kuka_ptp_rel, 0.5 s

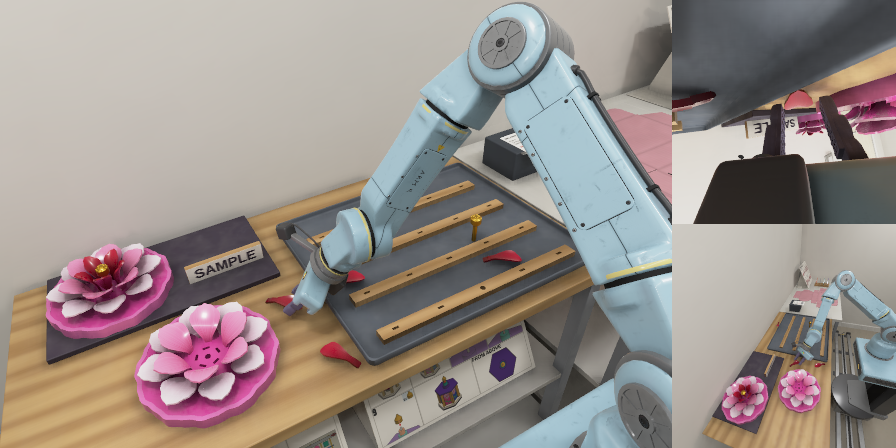R joints 14 52 39 118 12 -17 131, 572 213 23, 42 50 -76, -76 65 0, 36. Torso joints 530. Base. Camera -27 386 615, 74 -32 -59, -45 -89 -8

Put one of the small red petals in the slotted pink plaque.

PTP_REL {A1 -0.61, A2 0.63, A3 -0.32, A4 -0.61, A5 0.20, A6 -0.22, A7 -0.09}
GRIP(20.7)
